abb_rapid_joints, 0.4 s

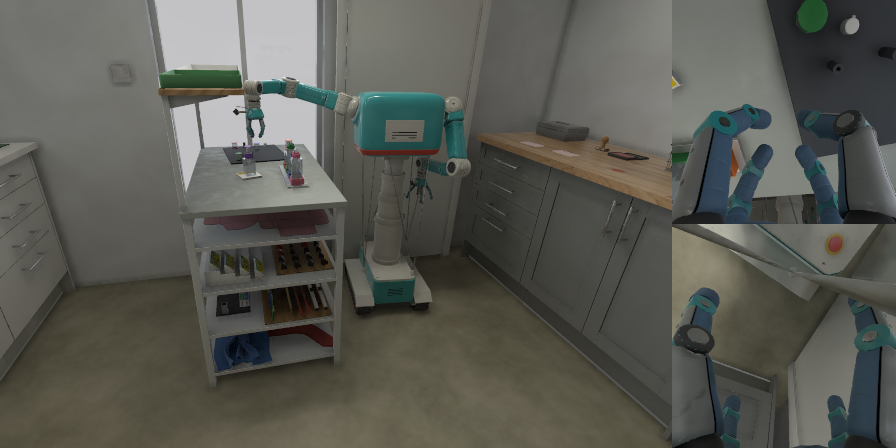R joints -34 7 -26 122 -6 -87 28, 131 -214 580, -1 0 -100, 98 -21 -1, 126, tips 0 -73 123, 72 0 123, 0 72 123, -72 0 123. L joints 88 74 101 93 78 92 -104, -33 715 992, 0 -1 -100, 70 71 0, 34, tips 0 24 123, 24 0 123, 0 -24 123, -24 0 123. Torso joints 390. Base. Camera -1876 575 1356, 90 -13 -42, -13 -99 2
T_ROB_R: MoveAbsJ [-33.7,7.1,-25.8,121.7,-6.2,-86.6,28.3], vmax, fine, tool0;
T_ROB_R: g_MoveTo 126.1;
T_ROB_R: Set_thumb [0.0,-72.6,123.2];
T_ROB_R: Set_index [72.4,0.0,123.3];
T_ROB_R: Set_middle [0.0,72.4,123.3];
T_ROB_R: Set_ring [-72.4,0.0,123.3];
T_ROB_L: MoveAbsJ [88.0,74.2,100.7,93.3,77.9,92.1,-104.0], vmax, fine, tool0;
T_ROB_L: g_MoveTo 33.9;
T_ROB_L: Set_thumb [0.0,23.8,123.2];
T_ROB_L: Set_index [23.6,0.0,122.6];
T_ROB_L: Set_middle [0.0,-23.5,123.4];
T_ROB_L: Set_ring [-23.8,0.0,122.8];
Set_torso [390.0];
Set_base [0.0,0.0,0.0];

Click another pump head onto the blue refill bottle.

T_ROB_R: MoveAbsJ [-33.8,7.1,-25.9,121.9,-6.2,-86.8,28.3], vmax, fine, tool0;
T_ROB_L: MoveAbsJ [83.7,73.1,114.9,77.4,79.2,84.5,-93.9], vmax, fine, tool0;
T_ROB_L: g_MoveTo 33.3;
T_ROB_L: Set_thumb [0.0,23.3,123.2];
T_ROB_L: Set_index [23.0,0.0,122.6];
T_ROB_L: Set_middle [0.0,-23.4,123.4];
T_ROB_L: Set_ring [-23.1,0.0,122.9];
Set_torso [388.8];
